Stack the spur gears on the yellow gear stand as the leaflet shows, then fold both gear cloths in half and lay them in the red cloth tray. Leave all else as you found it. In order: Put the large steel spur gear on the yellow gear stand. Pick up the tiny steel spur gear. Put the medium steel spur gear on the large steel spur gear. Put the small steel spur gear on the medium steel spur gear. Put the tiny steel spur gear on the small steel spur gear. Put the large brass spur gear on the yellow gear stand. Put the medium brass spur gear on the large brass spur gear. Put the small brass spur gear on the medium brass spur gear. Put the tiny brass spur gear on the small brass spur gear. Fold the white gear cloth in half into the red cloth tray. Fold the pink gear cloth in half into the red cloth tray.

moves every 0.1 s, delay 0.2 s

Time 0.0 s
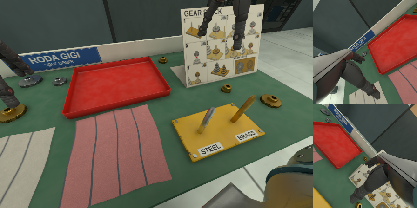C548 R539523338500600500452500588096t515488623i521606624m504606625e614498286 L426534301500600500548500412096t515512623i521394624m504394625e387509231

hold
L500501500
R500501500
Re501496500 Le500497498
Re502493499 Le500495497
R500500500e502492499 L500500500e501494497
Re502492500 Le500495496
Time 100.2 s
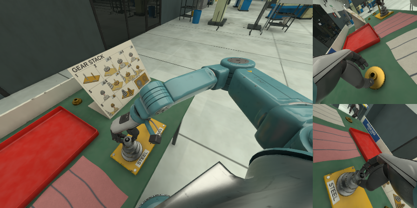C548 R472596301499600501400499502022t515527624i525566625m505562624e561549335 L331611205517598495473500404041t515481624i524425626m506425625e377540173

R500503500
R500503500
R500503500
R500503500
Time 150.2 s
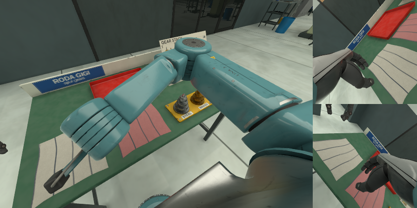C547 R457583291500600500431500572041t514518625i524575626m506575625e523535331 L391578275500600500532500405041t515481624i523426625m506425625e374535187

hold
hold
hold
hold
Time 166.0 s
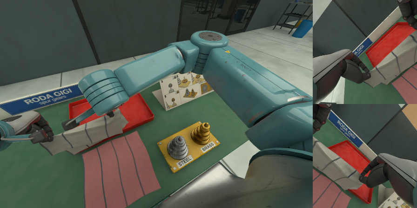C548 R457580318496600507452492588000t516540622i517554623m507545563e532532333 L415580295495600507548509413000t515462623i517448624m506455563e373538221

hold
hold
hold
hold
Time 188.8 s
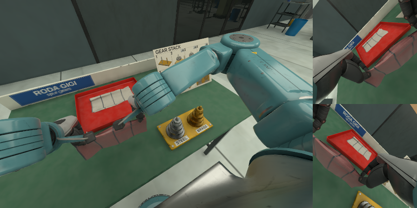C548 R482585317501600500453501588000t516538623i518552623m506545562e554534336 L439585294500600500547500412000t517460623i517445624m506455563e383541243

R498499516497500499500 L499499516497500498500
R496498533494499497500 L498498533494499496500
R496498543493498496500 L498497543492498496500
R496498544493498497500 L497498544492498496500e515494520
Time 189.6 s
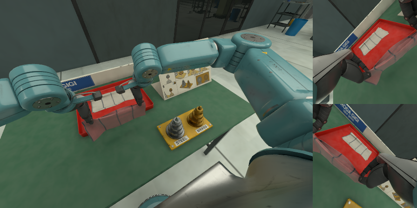C548 R479585338508599487452516586000t516537623i518552623m506545562e561533336 L437585314508599485548483414000t517460623i517445624m506455563e389539251

R492524517502500501500 L492524517502500501500
R490523519 L489524519503500501500
R488519522503500502500 L487519523504500502500
R486514525504501502500 L486514525504500502500
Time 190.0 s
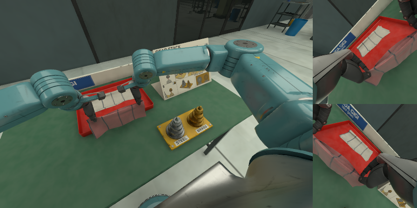C548 R476594345508599486451516586000t516537623i518552623m506545562e559537336 L434594322508599486548484414000t517460623i517445624m506455563e391544253

R485513526505500503500 L486512526504500502500e506503506
R485515526504500503500 L485514525504500502500
R486516525504500502500 L486515525505500502500
R487516525504500502500 L487517524505499502500
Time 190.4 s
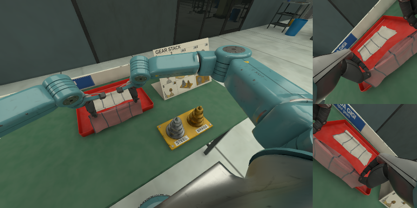C547 R470600356505600491451510587000t516537623i518552623m506545562e554541336 L428600333505599491549489413000t517460623i517445624m506455563e394547255

R487518524504500503500 L487518524504500502500
R487519524504500503500 L487519524504500502500
R487519524504500502500 L487519523504500502500
R487519523504500502500 L487519523504500502500
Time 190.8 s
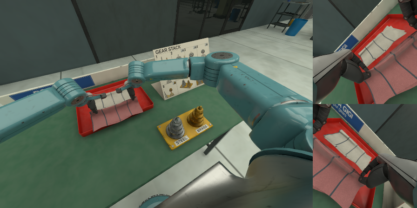C548 R464607367502600496451504587000t516538623i518552623m506545562e548546336 L422608343503600496549495413000t517460623i517445624m506455563e398551258

R487521522504500502500 L488521522504500502500
R488522521504500502500 L489522521504500502500
R489521519504500502500 L490521519504500502500
R491517516503500502500i501491497 L491517516503500502500
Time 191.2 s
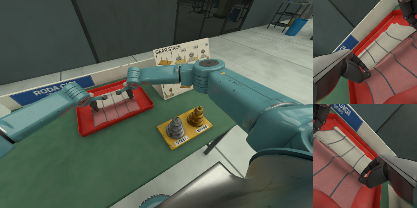C548 R458616377499600501451499587000t516538623i518552623m506545562e540551334 L416617353500600501549501413000t517460623i517445624m506455563e404555262

R495510509t500506498i500497498m500500502 L495510509502500501500t500495498i501506498m500500502
R498504503501500501500t499496501i499507501m500499507 L498503503t498505500i499496500m500501504
Rt499490502i498514502m500499510 Lt498513501i498489501m500501509
Rt499488502i498514502 Lt498514502i498488502m500501506
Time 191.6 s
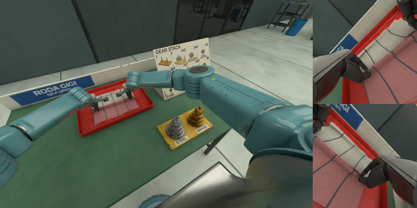C548 R455622383497600504451495587000t516538623i517553623m506544564e534555331 L413623359498600504549505413000t517460623i517445624m507455564e411559265

Rm500500505 Li499491501
Ri500503500 Lt500503500i500497500m500500502
Rt500499500
Lm500500502
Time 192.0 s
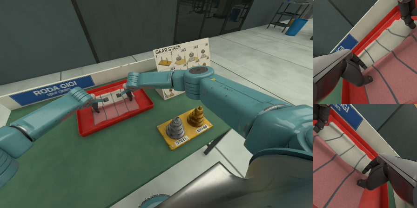C548 R455622383497600505451494587013t515527625i515567625m507543574e534556331 L413623359498600504549505413014t515474624i515433626m507457571e411559265

Lm500500502
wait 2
R498495504 L498496504
R496492508 L496492508
R494493511 L494493511
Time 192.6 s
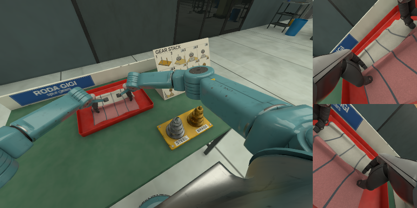C548 R455622383497600505451494587014t515526625i516567625m507543574e534556331 L413623359498600504549505413014t515473624i515432625m507457574e411559265

R493497512 L494497512
R492498513 L493498513
R493497512 L493496513
R495489509 L495489509
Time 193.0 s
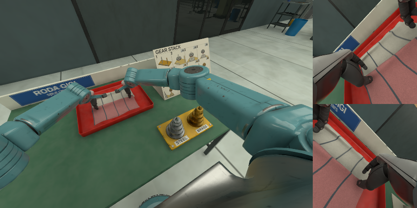C548 R453620388497600505451495587014t515526625i516567625m507543574e529555330 L411620363498600504549505413014t515473624i515432625m507457574e416558268

R497481506 L497481505
R498477503 L498478503
R499480502 L499479503
R500488501 L499488501
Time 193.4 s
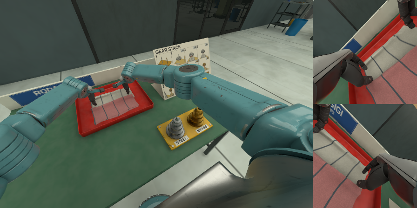C548 R451614391497600505451495587014t515526625i516567625m507543574e524553329 L409614367498600504549505413014t515473624i515432625m507457574e421555271

R500496500
hold
hold
R506501490498498498500t500504500i500498500 L506501489497502499500t500499500i500502500e482497493
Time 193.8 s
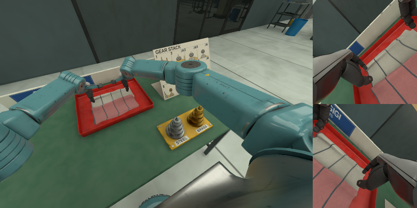C548 R450610392497600505451494587014t515526625i516567625m507543574e525550330 L408610367498600504549505413014t515473624i515432625m507457574e420552272

R512502479495495497500t500506500i500496500 L512501477494505498500t500497500i500504500e468497486
R517501473493493496500 L515502469493507497500i500505500e465499482
R518501470492492495500t500505500i500496500 L517501467492508496500t500497501i500505500
R519502469492491494500t500505500i500496500 L517502466491508496500t500497501i500505500
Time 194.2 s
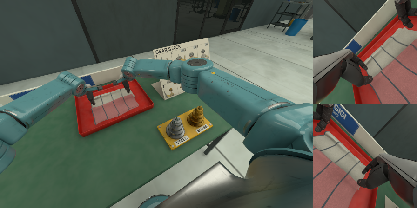C548 R454610386500600500447500585009t515530625i516565625m507543574e530549332 L412610361499600499545500411011t515472624i515435625m507457574e413552269

R518503469492492495500t500505500i500496500 L517502467491508496500t500497500i501505500
R516502474493493496500i500496500 L515502471493507497500t500495500i501505500
R512502480495494496500t500500499 L512502477494505497500t500495500
R507501488t500507498i501493498m500500499 L507501487496503498500t500495500i500502500
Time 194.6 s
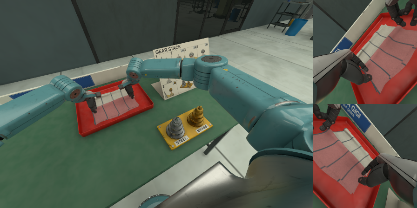C548 R462611373508599491437512577001t515536625i516560625m507543574e541548334 L419611347504599488534487407004t515468624i516441626m507457574e402552261

R502501496498499499500t499501500i500498500m499500500 Lt500494498i501507498
R501500500t500504499i501496499 Lt500498500i499500500
Rt501511496i502489496m500500497 Li500498500
R502499500t500498501i500501501m500500501 L498499498
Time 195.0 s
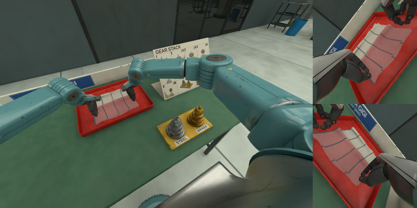C547 R465611368511599488435517574000t515540624i516555624m506543574e544547335 L422611342505599484530483406000t515462624i517445625m507457574e399552259

R511493497501502500500m500500501 L491492487501499500500t500501500
R523485494502503501500i499503501 L483484474502497501500e472490475
R532478492503504502500 L478479463503496501500e466487466
R537476491503505502500t500497500i499502500 L475477459503496501500t500504500i499497500e466487460
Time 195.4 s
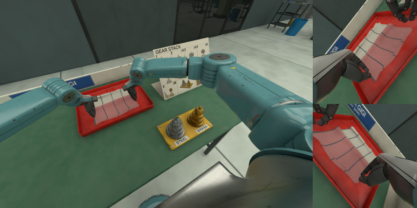C548 R468609367511599488436516575000t515538624i516556626m506543574e547547335 L419609338505599485531484406000t515462624i517443625m507457574e396552257

R538475490502505502500t500492500i499508500 L473476458503496501500t500509500i499491500
R539475490502504502500t500487500i499513500 L473475457502496501500t500514500i499486500
R539475490502504502500t500484500i499517500 L473475457502496501500t500517500i499483500
R539474490502505501500t500482500i500518500 L474475457503496501500t500518500i500483500
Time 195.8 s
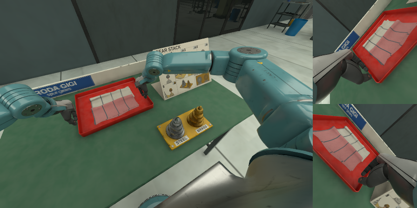C548 R483599364506599492441510580004t515533625i516560625m506544574e565542335 L408599321504599491537490408006t515469624i516438625m507457574e382547240

R539475491502505501500t500482500i500518500 L473476457503496501500t500518500i500483500
R539475491502505502500t500484500i500515500 L473476457502496501500t500514500i500487500
R539475491502505502500 L473475458502496501500t500508500
R537476491502504501500 L474476459502496501500
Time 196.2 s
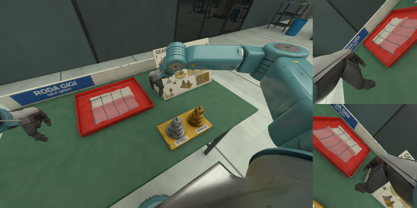C548 R498589361503600495446506584033t515514625i515580626m506543574e583538330 L398590305502600495542495409035t515488625i515418625m507457574e373543219

R530481492502503500500 L478480465502496501500
R521486494502503500500 L483485474501497501500
R511493498 L491492486
L497497496500500500500
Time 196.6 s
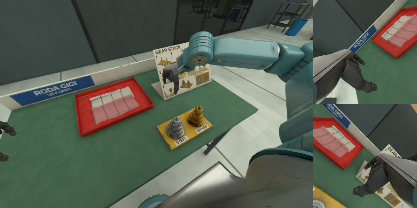C547 R515579357501600500451501587047t515504625i515589626m506543574e598535321 L387579287500600500548500412047t515496625i515411625m507457574e371539199

R500500501
R500500500
hold
hold
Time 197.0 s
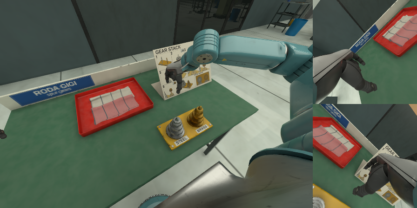C548 R516578356500600500452500588047t515504625i515589626m506543574e600535319 L385578284500600500548500412047t515496625i515411625m507457574e372538194

hold
hold
hold
hold
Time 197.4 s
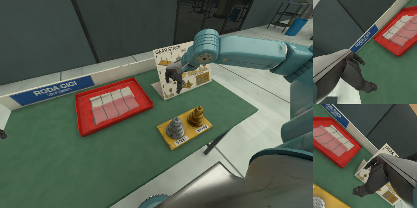C548 R516578356501600500452500588047t515504625i515589626m506543574e600535319 L385578284500600500548500412047t515496625i515411625m507457574e372538194

hold
hold
hold
hold
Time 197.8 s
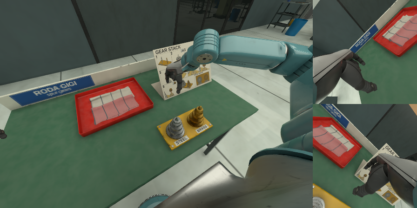C548 R516578356501600500452500588047t515504625i515589626m506543574e600535319 L385578284500600500548500412047t515496625i515411625m507457574e372538194

done
